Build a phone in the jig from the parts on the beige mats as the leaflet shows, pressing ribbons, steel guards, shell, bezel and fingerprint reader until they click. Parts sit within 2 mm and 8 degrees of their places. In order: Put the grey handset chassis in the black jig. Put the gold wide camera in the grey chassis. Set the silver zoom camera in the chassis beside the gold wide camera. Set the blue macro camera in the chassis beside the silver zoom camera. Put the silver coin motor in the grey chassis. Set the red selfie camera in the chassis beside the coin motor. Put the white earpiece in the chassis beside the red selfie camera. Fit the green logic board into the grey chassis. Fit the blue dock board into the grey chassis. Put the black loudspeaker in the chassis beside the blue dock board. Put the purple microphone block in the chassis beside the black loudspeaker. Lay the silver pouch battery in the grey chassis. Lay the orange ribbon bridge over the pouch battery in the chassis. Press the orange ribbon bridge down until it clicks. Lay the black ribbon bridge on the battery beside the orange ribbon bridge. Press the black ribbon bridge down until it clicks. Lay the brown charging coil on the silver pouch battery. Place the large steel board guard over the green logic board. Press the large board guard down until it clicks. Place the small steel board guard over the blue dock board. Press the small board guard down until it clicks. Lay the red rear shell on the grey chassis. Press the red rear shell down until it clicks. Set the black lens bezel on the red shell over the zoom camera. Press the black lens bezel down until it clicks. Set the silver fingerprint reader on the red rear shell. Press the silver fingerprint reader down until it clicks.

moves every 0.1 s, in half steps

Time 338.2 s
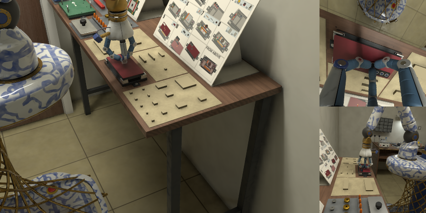C536 R466647518501600499472501596009t500488632i511506632m489506632e434513497

hold
hold
hold
R500504500
R500508500
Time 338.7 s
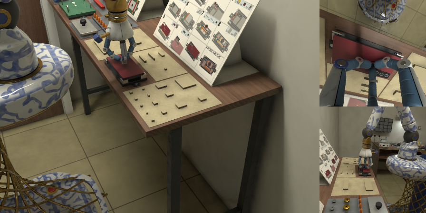C536 R466648518501600499472501596009t500488632i511506632m489506632e434513497

R500508500
R500506500
hold
hold
hold
